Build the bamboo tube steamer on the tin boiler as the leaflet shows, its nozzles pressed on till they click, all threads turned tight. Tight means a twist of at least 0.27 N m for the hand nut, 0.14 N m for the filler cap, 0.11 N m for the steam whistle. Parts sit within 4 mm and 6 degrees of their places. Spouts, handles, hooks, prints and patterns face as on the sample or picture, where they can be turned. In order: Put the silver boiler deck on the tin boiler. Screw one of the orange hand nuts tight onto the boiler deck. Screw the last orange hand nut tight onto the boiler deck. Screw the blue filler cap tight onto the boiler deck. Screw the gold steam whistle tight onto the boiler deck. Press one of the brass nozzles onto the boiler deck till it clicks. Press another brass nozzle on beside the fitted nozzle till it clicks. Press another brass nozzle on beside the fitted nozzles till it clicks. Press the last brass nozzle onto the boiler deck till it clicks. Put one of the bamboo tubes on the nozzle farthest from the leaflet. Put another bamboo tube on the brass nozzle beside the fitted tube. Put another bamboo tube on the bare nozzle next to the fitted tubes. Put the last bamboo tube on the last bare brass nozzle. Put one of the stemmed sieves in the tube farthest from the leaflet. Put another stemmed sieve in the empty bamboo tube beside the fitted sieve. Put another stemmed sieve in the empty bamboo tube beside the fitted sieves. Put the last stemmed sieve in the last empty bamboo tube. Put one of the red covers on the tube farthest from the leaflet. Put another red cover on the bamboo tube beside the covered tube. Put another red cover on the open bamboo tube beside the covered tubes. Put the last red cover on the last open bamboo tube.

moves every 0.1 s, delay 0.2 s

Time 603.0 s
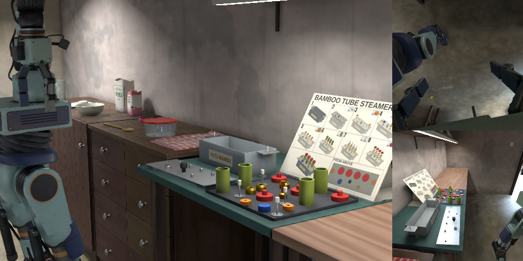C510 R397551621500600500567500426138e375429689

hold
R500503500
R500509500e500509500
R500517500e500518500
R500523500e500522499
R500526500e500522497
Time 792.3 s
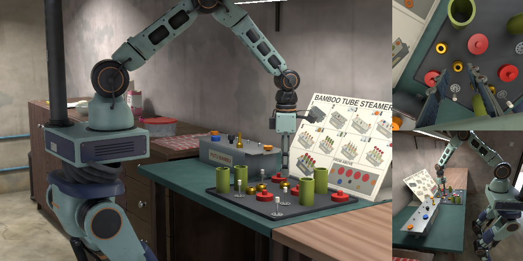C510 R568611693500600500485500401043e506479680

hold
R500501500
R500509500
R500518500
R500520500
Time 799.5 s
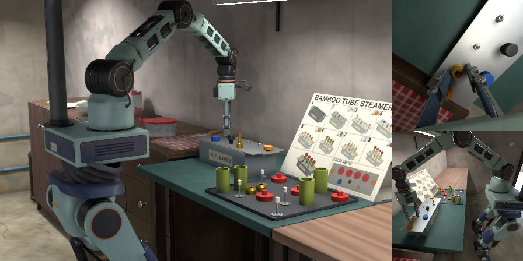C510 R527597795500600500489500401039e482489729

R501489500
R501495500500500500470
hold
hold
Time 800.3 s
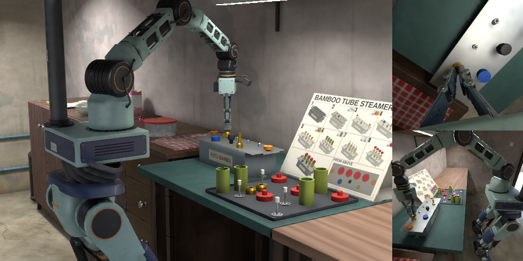C510 R527592795501600501489501401008e482487727

hold
R500501500
R500503500
R499504500
R499505500
R500506500
R500507500
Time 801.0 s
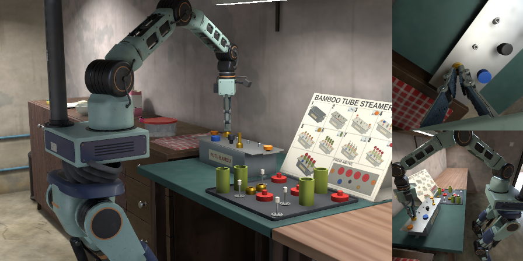C510 R527593795501600500489501401008e482487728

R500509500
R500511500
R500512500
R500514500
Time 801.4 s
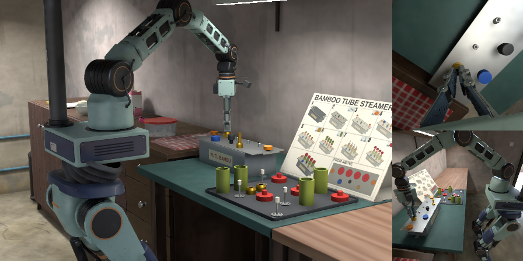C510 R527594795501600501489501401008e482488728

R500513500
R500515501
R500517501
R500520501
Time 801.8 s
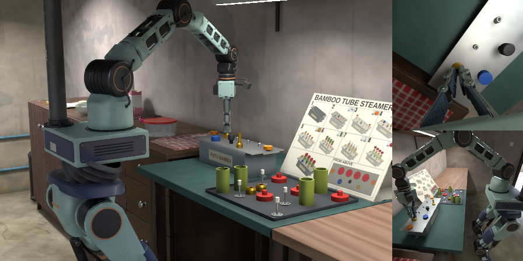C510 R527595795501600501489501401008e482488728

R500521500
hold
hold
R500515501
R500510501
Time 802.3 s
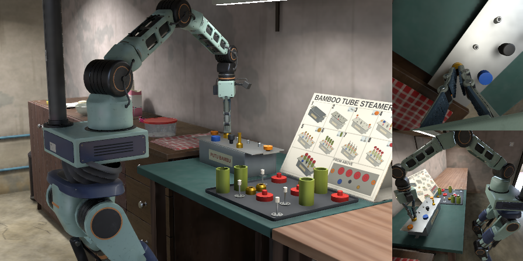C510 R527595795501600501489501401008e482489729

R500504501500500501500
R500500500
hold
R500499501
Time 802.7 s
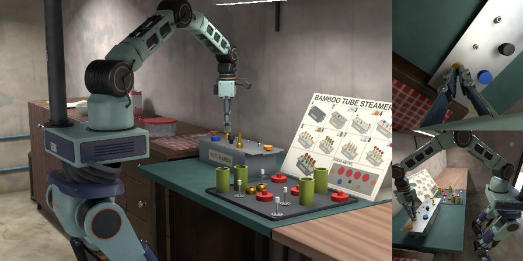C510 R527595795500600500489500401008e482489728

hold
R501500500
hold
hold
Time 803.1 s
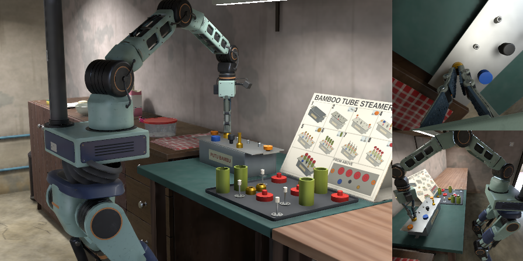C510 R527595796500600500489500401008e482488728

R500489498
R501477494
R503470482500499500500
R505473470500499500535
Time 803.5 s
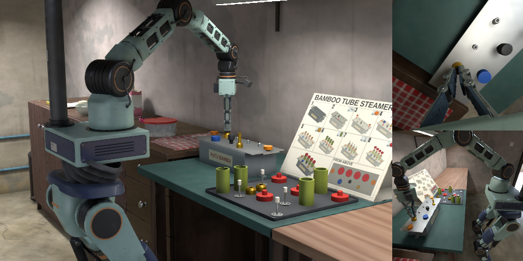C510 R527591795500600500489500401008e482487728

R508480460500499500500
R509488453499498500500
R510495449499497500500
R510500448500497501500
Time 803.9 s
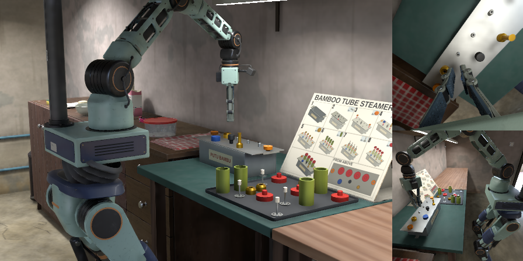C510 R530581781501600501490501400022e480476718

R510502448500497501500
R510502449499497500500
R510501449499497500500
R510501448499497500500
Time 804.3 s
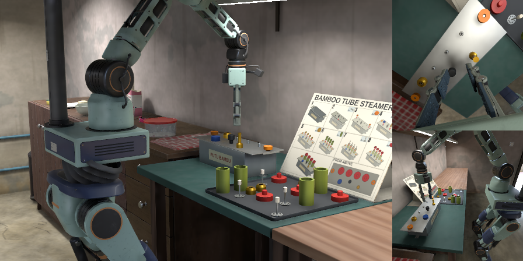C510 R535581758500600501495501400043e480466705

R510502448499497500500
R509502450499497500500
R510503450499497500500
R510504449500497501500
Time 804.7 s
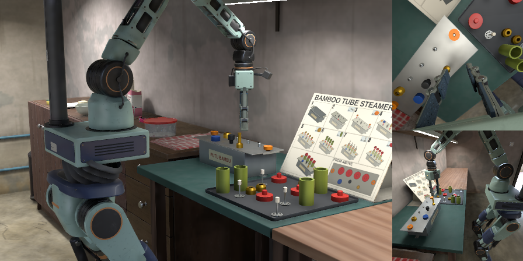C510 R540581735501600501500501400043e480461695

R510508449500497501500
R510511450499497500500
R509516452499497500500
R508522454499497500500
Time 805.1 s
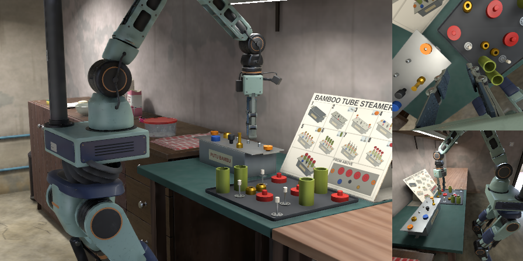C510 R544584712500600501505501400043e481458685

R508530458
R507535466500498500500
R505539475
R503538485
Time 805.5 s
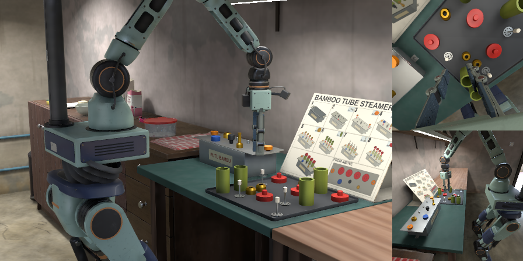C510 R548595693500600500508500400043e487461679

R501532493
R501521498
R500509499
R500502500
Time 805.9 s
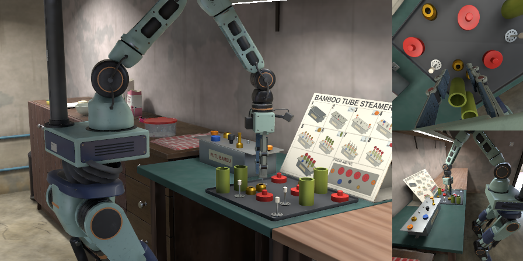C510 R549610687499600501509501400043e497469677

hold
hold
R500510500
R500519500
R500521500
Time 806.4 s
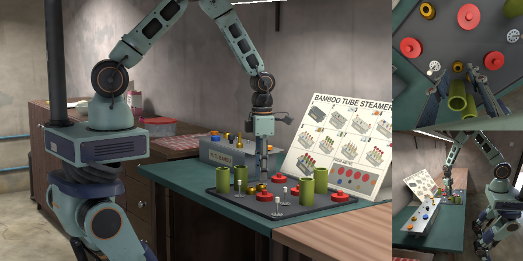C510 R549612687500600500509500400043e499470677

R500515500
R500508500
hold
R500500500
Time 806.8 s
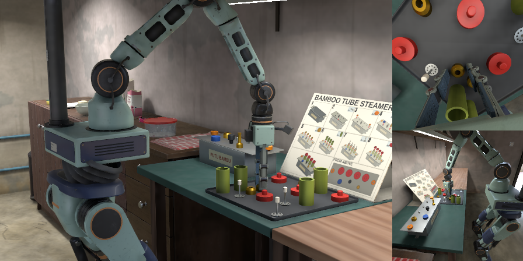C510 R549620687500600500509500400043e503475678

R500500500500500500474
hold
hold
hold
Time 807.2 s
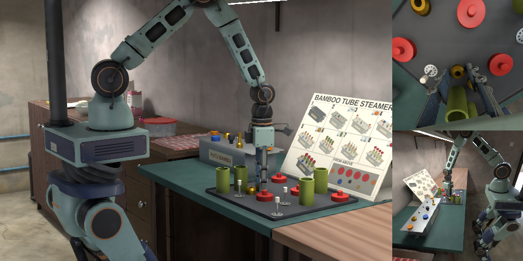C510 R549620687500600500509500400038e503475678

hold
hold
hold
hold
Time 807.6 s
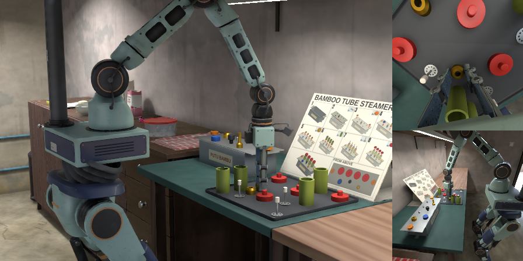C510 R549620687500600500509500400031e503475678

R500488501
R500474502
R499461505e478477496
R498455511e473475498
R497453519e471477503
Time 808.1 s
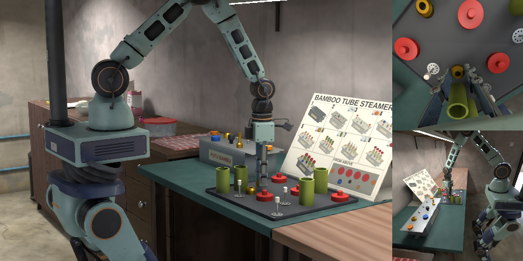C510 R549615687500600500509500400031e500472678

R496457528
R496464535
R496470540
R495477545500500500500
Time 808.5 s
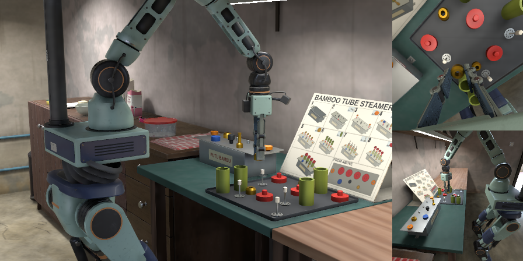C510 R548595695500600500509500400031e488462679

R494482548
R493487551
R493491550
R494495550
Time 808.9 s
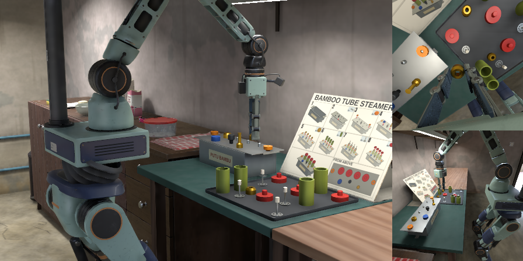C510 R546584715500600500509500400031e482459685

R494497551
R494499552
R494501552
R493503552
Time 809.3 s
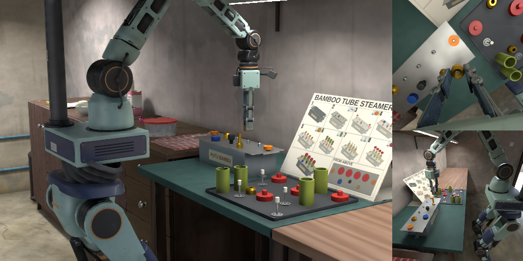C510 R542581738500600500509500400031e482462695

R493503552
R494505551
R494509550
R495516541
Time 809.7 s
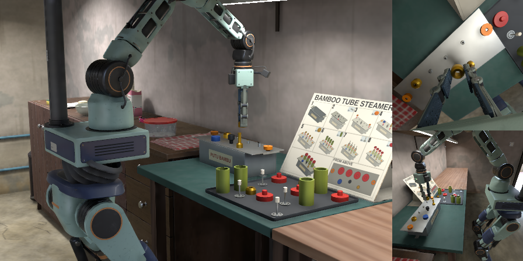C510 R539582760500600500509500400031e484469706

R496521530
R498521517
R499517507
R500510501
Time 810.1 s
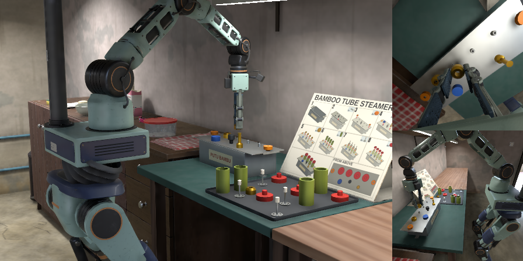C510 R536588779500600499509499400031e486480718

hold
hold
R500499500
hold
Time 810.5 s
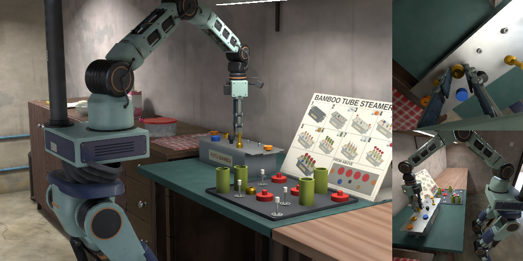C510 R536593781500600500509500400031e487482720

R500501500
R500503500
R500504500
R500505500
R500505499
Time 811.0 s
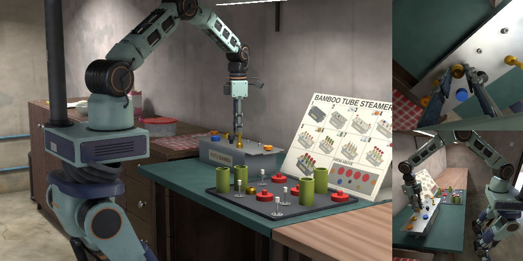C510 R536594781500600500509500400031e487483720

R500505499
R500504500
R500504500
R500505500
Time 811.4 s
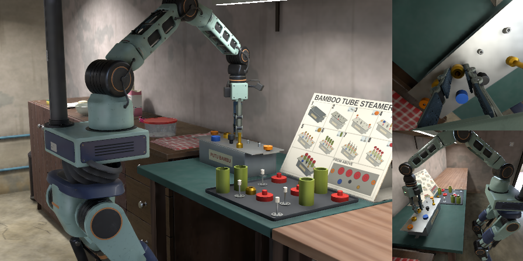C510 R536596781500600500509500400031e487483720

R500506500
R500506500
hold
hold
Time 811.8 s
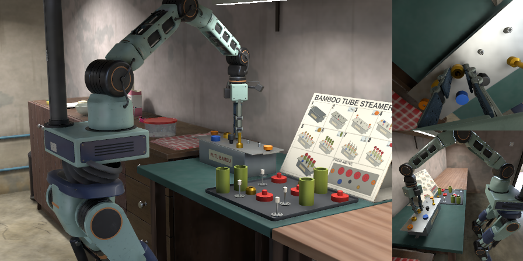C510 R536597781500600500509500400031e487484721

R500500500
hold
hold
hold
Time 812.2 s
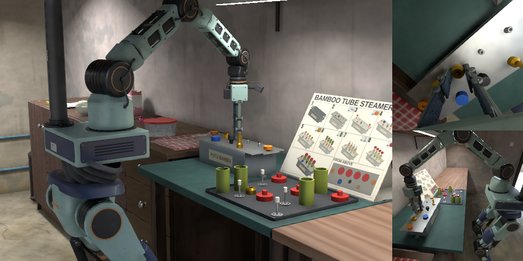C510 R536597781500600500509500400031e487484721

R500500500500500500510
R500500500500500500508
hold
hold
R500497500
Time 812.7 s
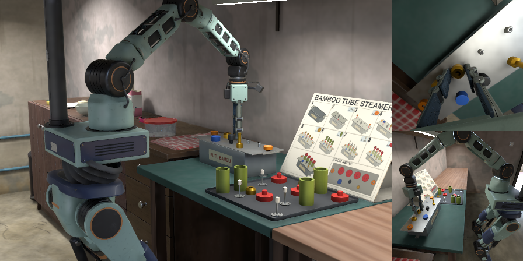C510 R536597781500600500509500400039e487484721

R500491500
R500486500
R500489500
R500494501500500500470
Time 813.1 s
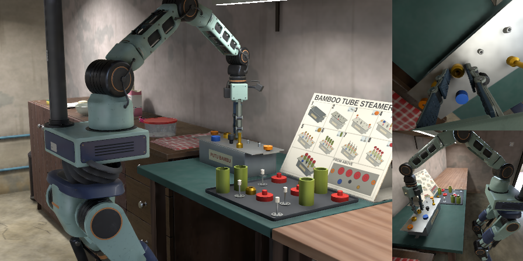C510 R536595781500600500509500400039e487483720

hold
R500500500
hold
hold
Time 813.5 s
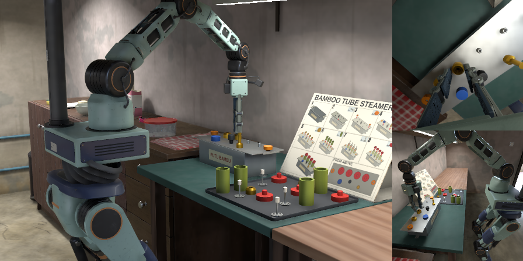C510 R536592781500600500509500400027e486482719

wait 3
R500501500
R500503500
R500504500
R500505500
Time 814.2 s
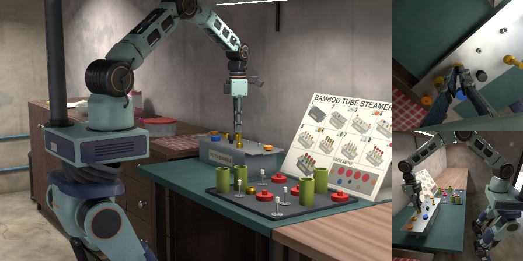C510 R536592781500600500509500400008e486482719

R500505500
R500507500
R500509500
R499511500
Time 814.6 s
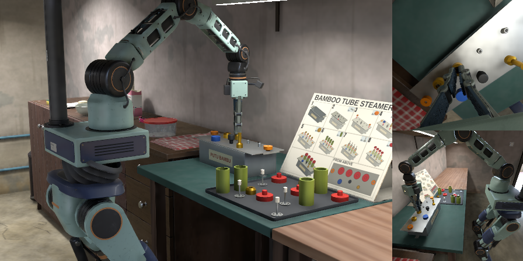C510 R536594781500600501509501400008e487482720

R499513500
R500515500
R500517500
R500515500
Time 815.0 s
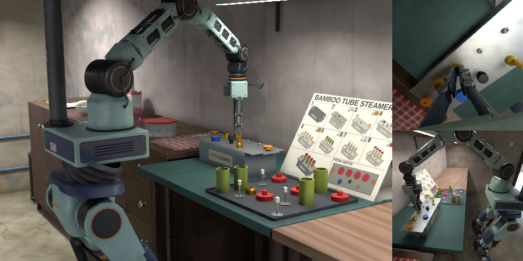C510 R536594781501600501509501400008e487483720

R500517500
R500520500
R500521500
hold
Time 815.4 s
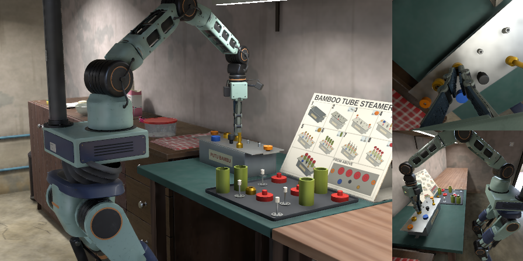C510 R536595781501600501509500400008e487484721

hold
R500515500
R500510500
R500504500
R500500500
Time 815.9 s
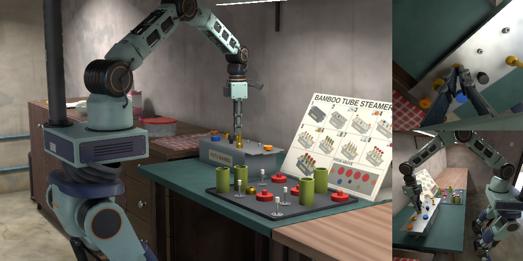C510 R536595781501600500509500400008e487484721

hold
R500499500
hold
hold
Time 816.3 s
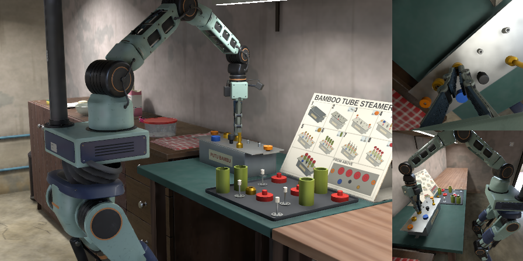C510 R536595781500600500509500400008e487483720

R501489498
R503477494500499500500
R509473484
R515478473500499500535
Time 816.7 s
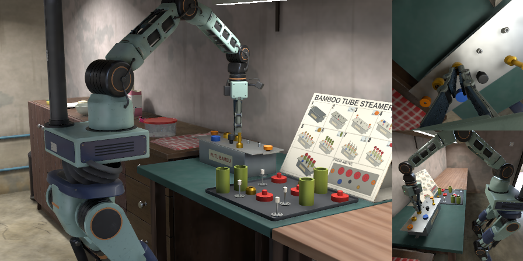C510 R536593780500600500509500400008e486482719

R521488464500498500500
R524496457500496500500
R526504454499495500500
R526508454499495500500
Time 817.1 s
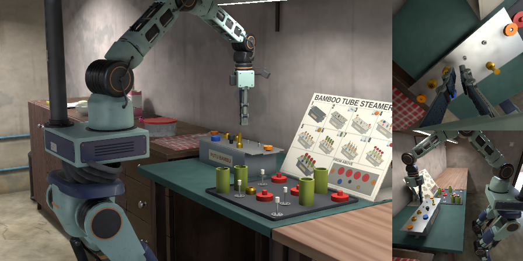C510 R543583770500600501512501401018e487475712

R526510454500496500500
R526509454500496500500
R526509454500495500500
R526510454499495500500
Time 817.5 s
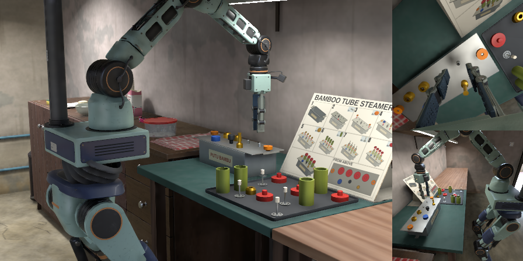C510 R554586749500600501519501402043e492473702

R526510453499495500500
R526510454500495500500
R526510453500496500500
R526512454500496500500
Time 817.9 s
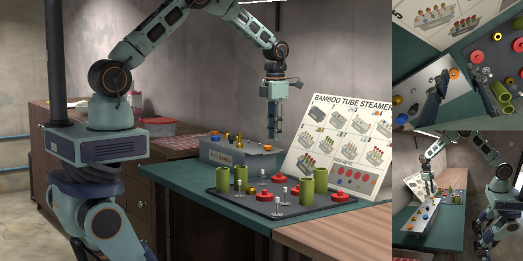C510 R566590729500600500526500404043e499475693

R525517457500496500500
R523523459499497499500
R518529468499498499500
R513533477500498499500
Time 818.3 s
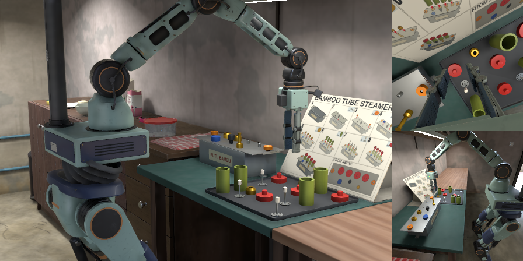C510 R578596709499600501533501405043e507480684

R507529487
R503520495
R501509499
hold
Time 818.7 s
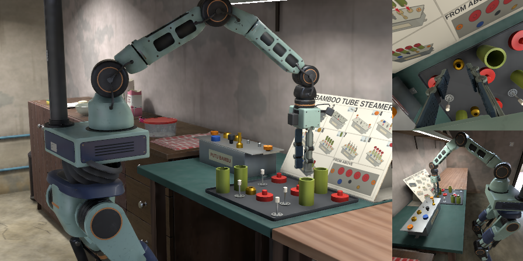C510 R584609698500600501535501406043e513489679

hold
hold
R500510501
R500520500
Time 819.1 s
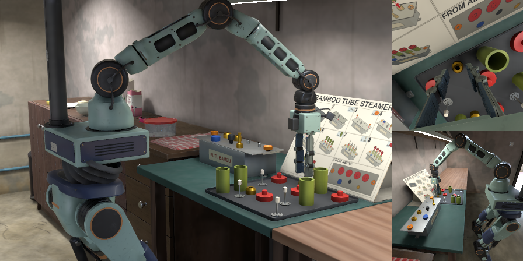C510 R584612698500600501535500406043e514490679

R499521500
R500515500
R500508500
R500503500
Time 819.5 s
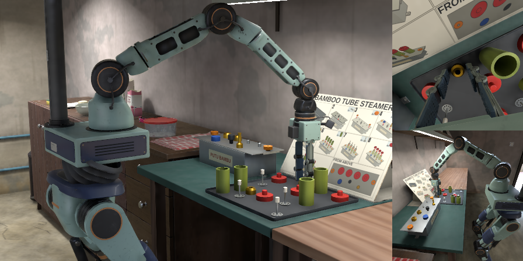C510 R584619698500600500535500406043e516494680

hold
R500500500500500500474
hold
hold
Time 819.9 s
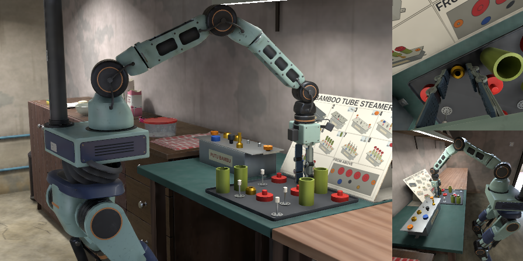C510 R584620698500600500535500406043e517495680

hold
hold
hold
hold
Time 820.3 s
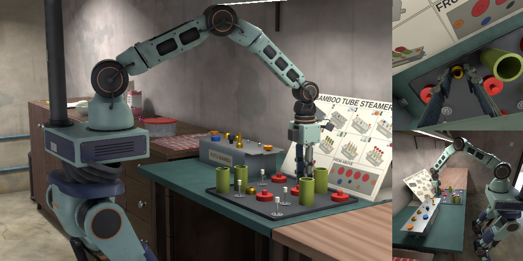C510 R584620698500600500535500406031e517495680

hold
R499488500
R498475502
R496462508
R492457515
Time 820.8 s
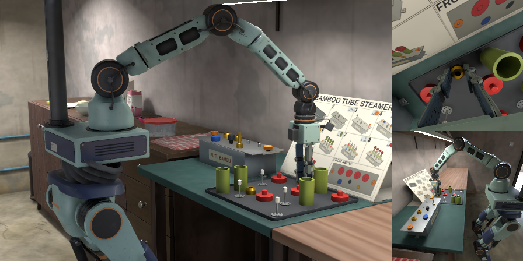C510 R584619698500600500535500406030e516494680

R487458524
R482465532
R479472538
R477479541
